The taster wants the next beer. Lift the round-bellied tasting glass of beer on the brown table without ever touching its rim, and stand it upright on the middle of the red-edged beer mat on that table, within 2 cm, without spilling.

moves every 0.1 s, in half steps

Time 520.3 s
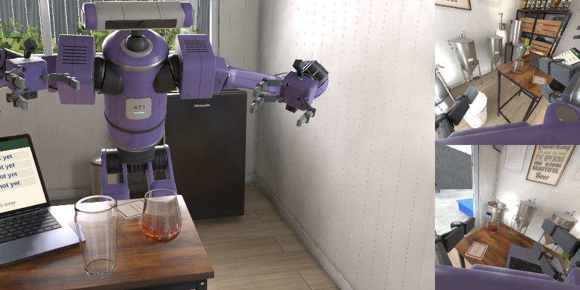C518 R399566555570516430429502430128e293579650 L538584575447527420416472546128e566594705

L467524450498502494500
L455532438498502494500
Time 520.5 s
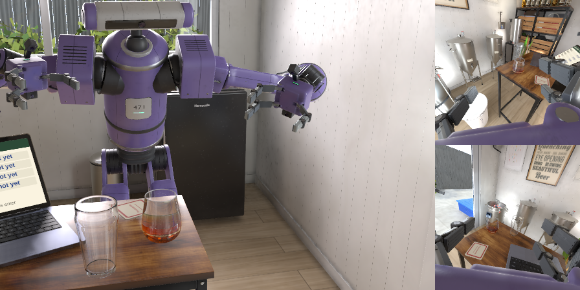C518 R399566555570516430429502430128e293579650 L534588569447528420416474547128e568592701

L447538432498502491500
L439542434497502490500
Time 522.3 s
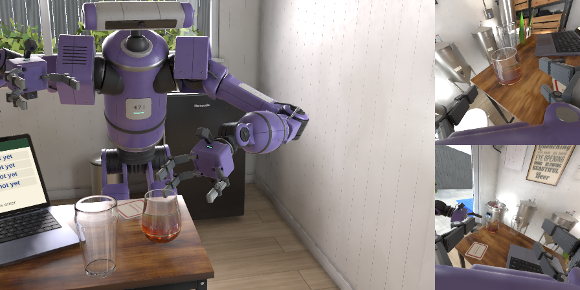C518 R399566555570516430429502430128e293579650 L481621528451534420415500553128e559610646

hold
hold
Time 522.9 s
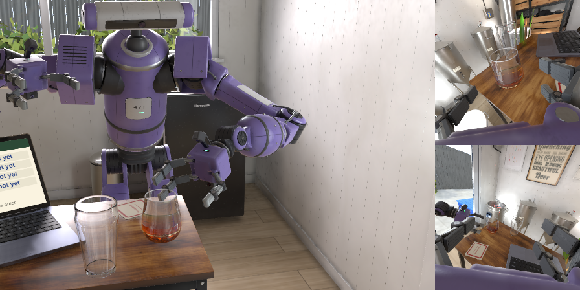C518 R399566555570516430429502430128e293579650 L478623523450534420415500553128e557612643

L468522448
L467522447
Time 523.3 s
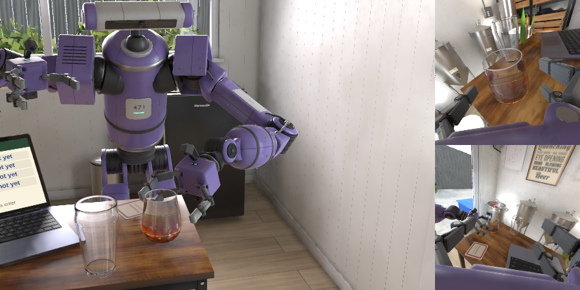C518 R399566555570516430429502430128e293579650 L471628512450534420415500553128e548617633

L482512471
L488508482
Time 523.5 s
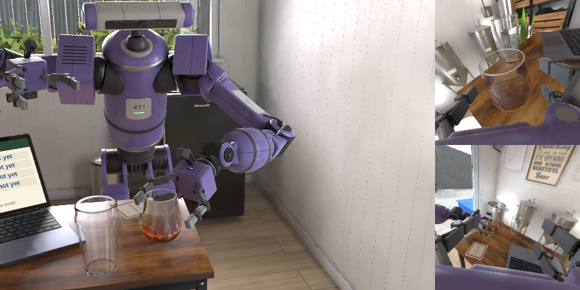C518 R399566555570516430429502430128e293579650 L469629509450535420415500553128e546618630

L494504489
hold
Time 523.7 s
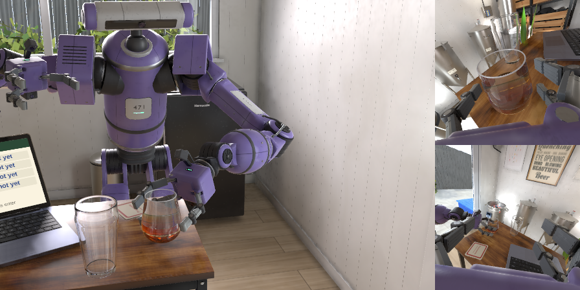C518 R399566555570516430429502430128e293579650 L469630508450534420415500553115e545618628

hold
L500500503500500500464
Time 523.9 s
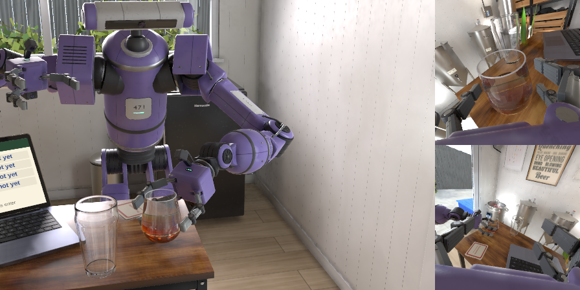C518 R399566555570516430429502430128e293579650 L469630509450534420415500553113e545619628

hold
L500500500
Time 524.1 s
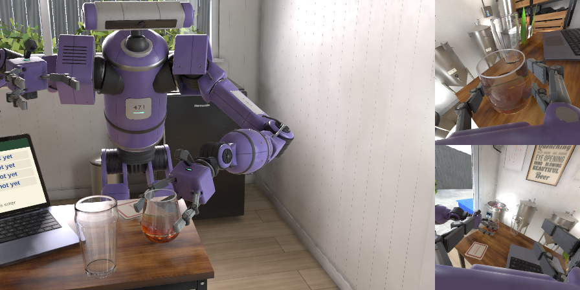C518 R399566555570516430429502430128e293579650 L469629509450534420415500553088e545619629

hold
hold
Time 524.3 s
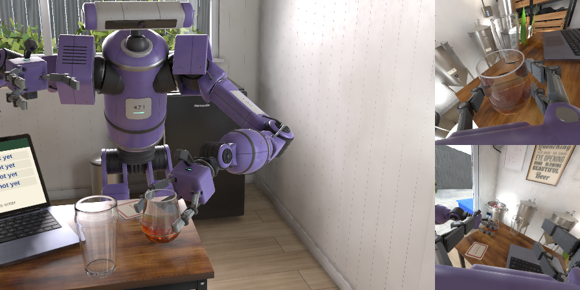C518 R399566555570516430429502430128e293579650 L469629509450534420415500553088e545619629

hold
hold
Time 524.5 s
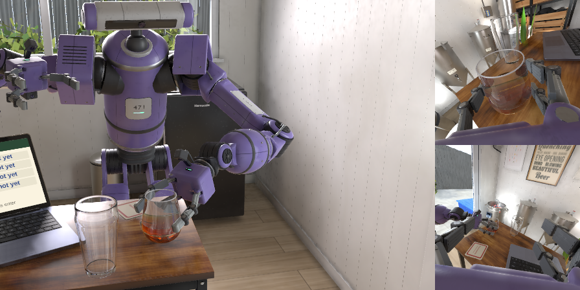C518 R399566555570516430429502430128e293579650 L469629509450534420415500553088e545619629

hold
L500492500
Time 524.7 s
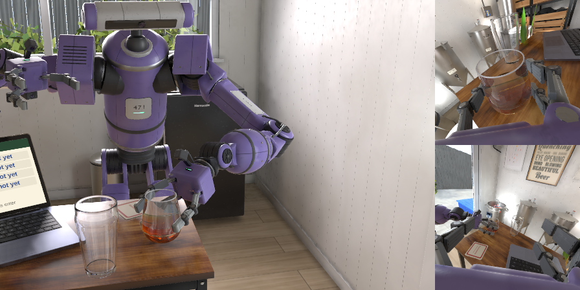C518 R399566555570516430429502430128e293579650 L469629509450535420415500553088e545619629

L498480501
L495462509498502501500
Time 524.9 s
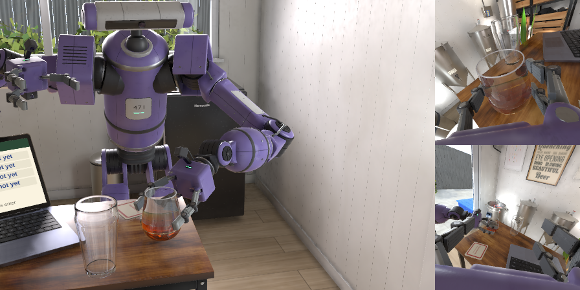C518 R399566555570516430429502430128e293579650 L469627509450535420415500553088e545618628

L486450521499504498500
L474446541499508498500e518476503
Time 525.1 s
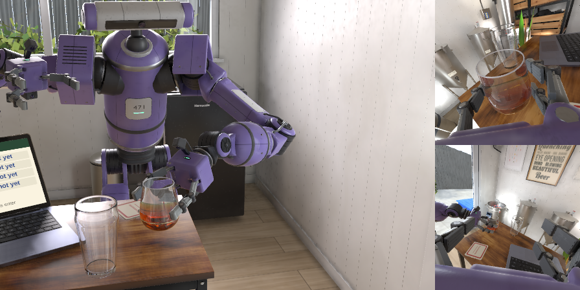C518 R399566555570516430429502430128e293579650 L467621512449535421416500555088e546616628

L464450557498510501500e522478511
L457466571498514501500
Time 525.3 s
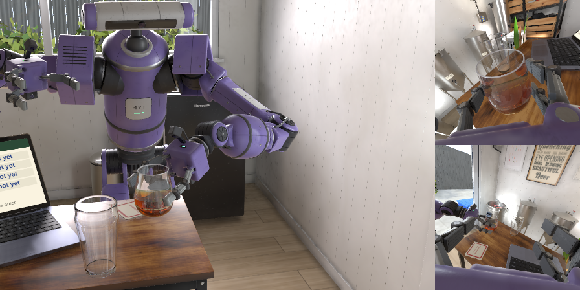C518 R399566555570516430429502430128e293579650 L463616519446534423418500558088e548614629

L452478577500516500500
L449492583500518500500
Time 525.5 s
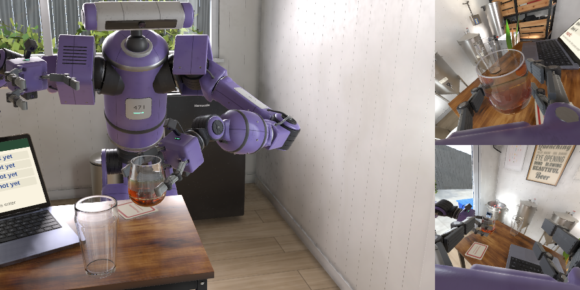C518 R399566555570516430429502430128e293579650 L457615528441534427422501563088e550614632

L449502583500518500500
L454512576501516502500e505510522
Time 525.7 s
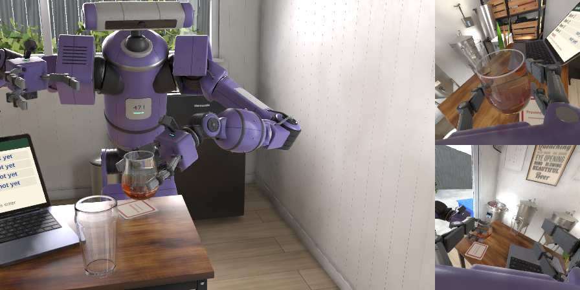C518 R399566555570516430429502430128e293579650 L452616537437534431426501568088e551615634

L459522567501512502500e505514522
L468530552500510500500
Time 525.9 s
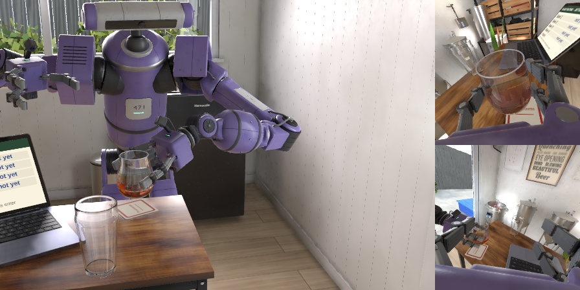C518 R399566555570516430429502430128e293579650 L448619544434534433429500570088e552616637

L476532534
L487526519
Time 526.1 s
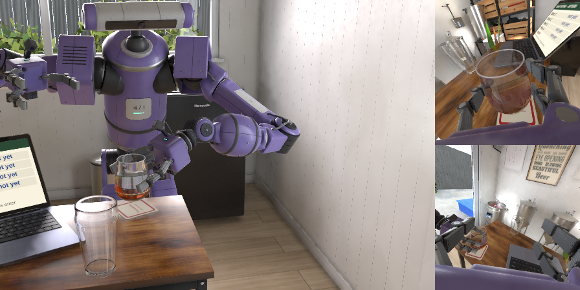C518 R399566555570516430429502430128e293579650 L445622547433535434430500572088e551619639

L495520509501502502500
L500510503
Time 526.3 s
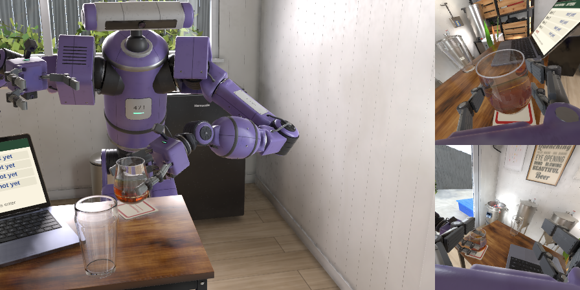C518 R399566555570516430429502430128e293579649 L445624548432534435431500572088e551621640

hold
hold
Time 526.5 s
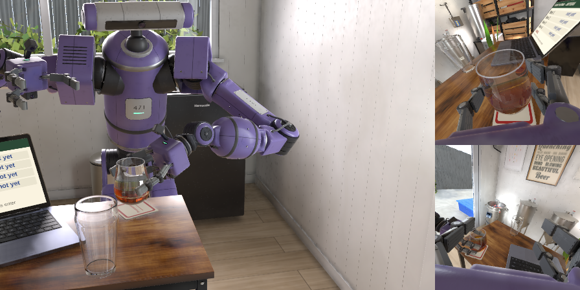C518 R399566555570516430429502430128e293579650 L445624548432534435431500572088e551621640

L500506500
L500514500
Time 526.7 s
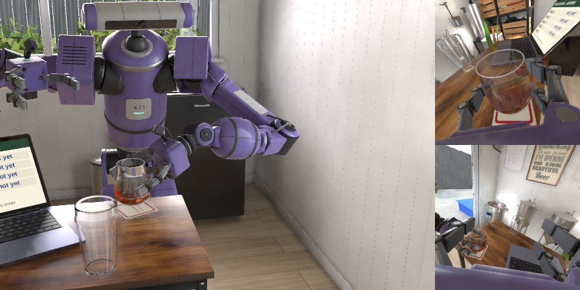C518 R399566555570516430429502430128e293579650 L445625548432535435431500572088e551621640

L501518502
L501518502
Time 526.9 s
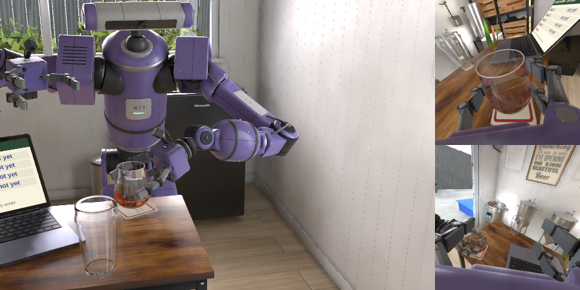C518 R399566555570516430429502430128e293579649 L445627548432534435431500572088e550622641

L500514500
L500508500
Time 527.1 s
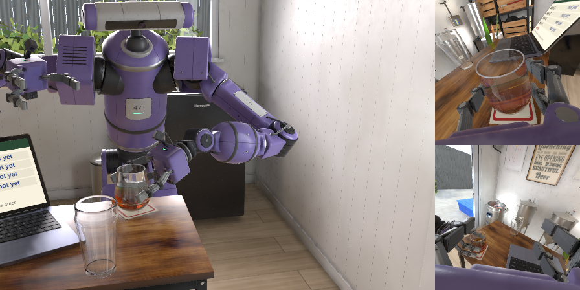C518 R399566555570516430429502430128e293579650 L445629548432534435431500572088e550623642

L498504501
hold
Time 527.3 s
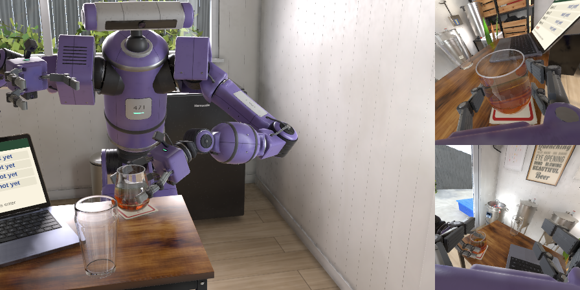C518 R399566555570516430429502430128e293579650 L445629548432534435431500572088e550623642

L500500500500500500500
L500500500
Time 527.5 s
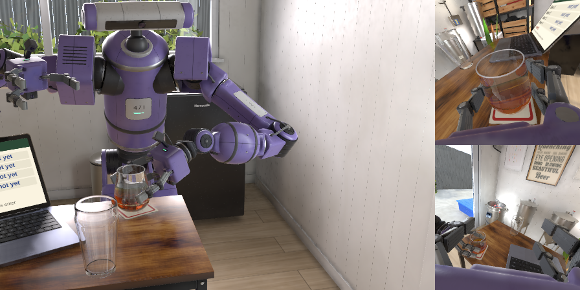C518 R399566555570516430429502430128e293579650 L445629548432534435431500572088e550623642

L500500500500500500540
hold
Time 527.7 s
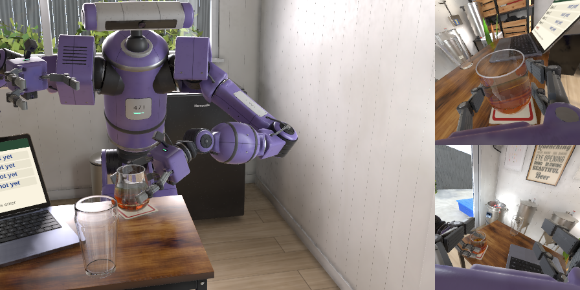C518 R399566555570516430429502430128e293579650 L445629548432534435431500572088e550623642

hold
hold
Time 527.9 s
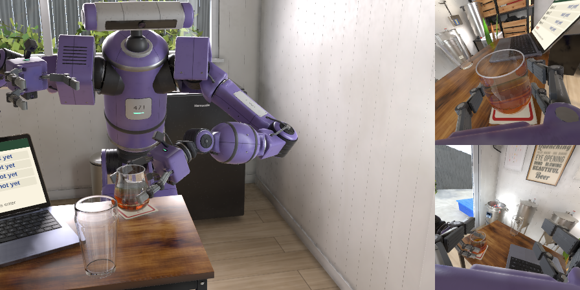C518 R399566555570516430429502430128e293579650 L445629548432534435431500572098e550623642

hold
hold
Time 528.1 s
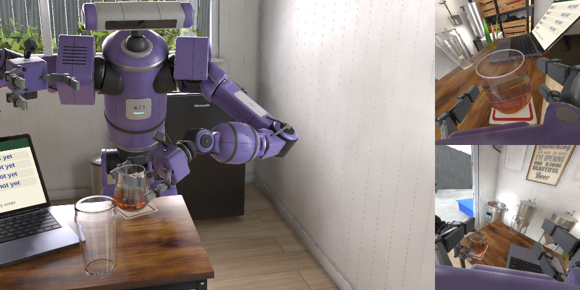C518 R399566555570516430429502430128e293579650 L445629548432534435431500572128e550623642

hold
hold
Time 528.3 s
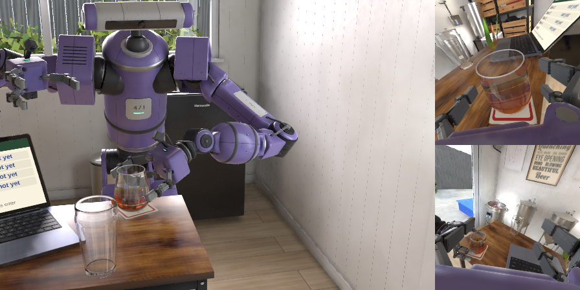C518 R399566555570516430429502430128e293579650 L445629548432534435431500572128e550623642

L501500502
L506498508
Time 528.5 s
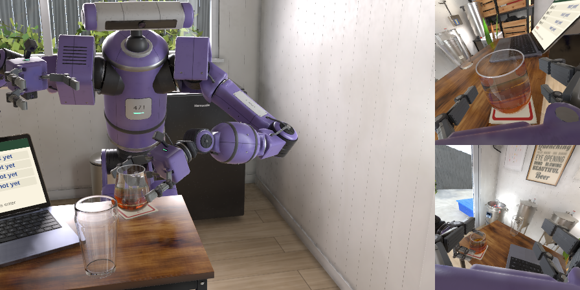C518 R399566555570516430429502430128e293579650 L445629548432534435431500572128e550623642

L514494514
L527486524e527474527
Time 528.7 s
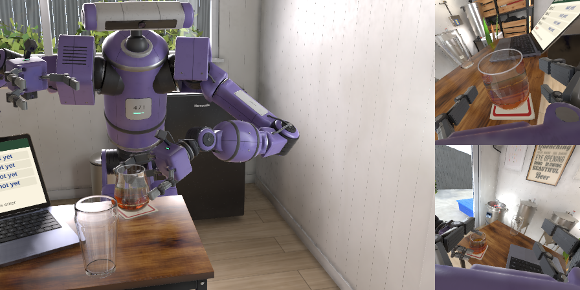C518 R399566555570516430429502430128e293579650 L447628550432534435431500572128e551622644

L536478535e539458535
L545470543505500493500
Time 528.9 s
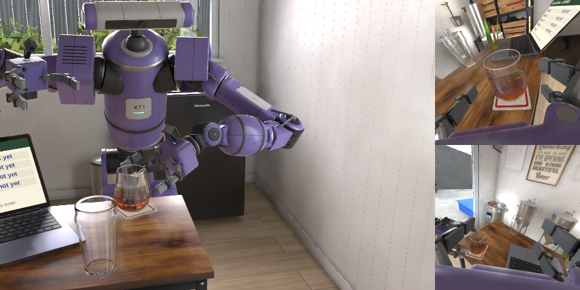C518 R399566555570516430429502430128e293579650 L452625554433535435431500572128e556618648

L549466548511500488500
L549462548514500486500
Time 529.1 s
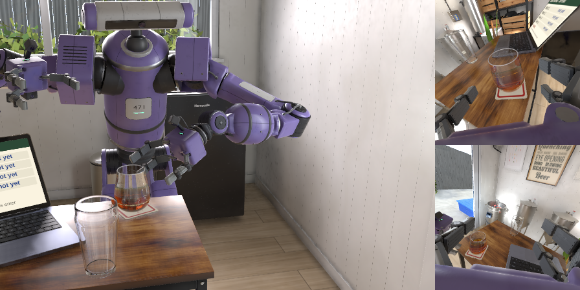C518 R399566555570516430429502430128e293579650 L458621560435542437430500572128e561609651

L546460545514500486500
L537460537513500487500
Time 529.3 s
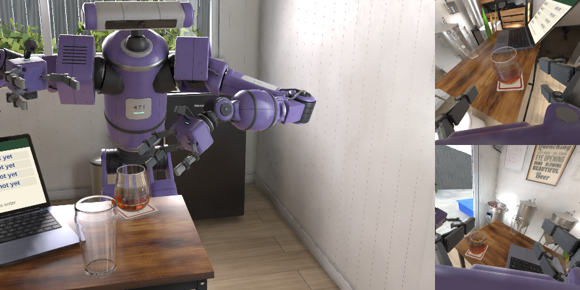C518 R399566555570516430429502430128e293579650 L463617565437548439430500572128e566599654

L528464529510502490500
L518474519505502493500e513442513
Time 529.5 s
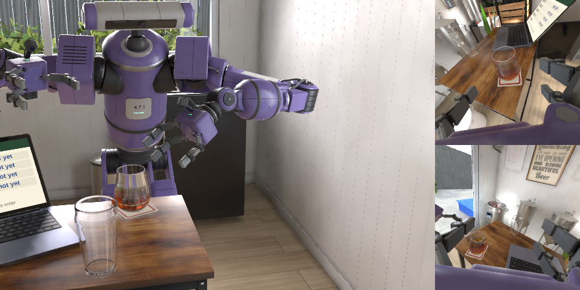C518 R399566555570516430429502430128e293579650 L465613567439552441431500572128e568591656

L510482510503500497500
L505492503
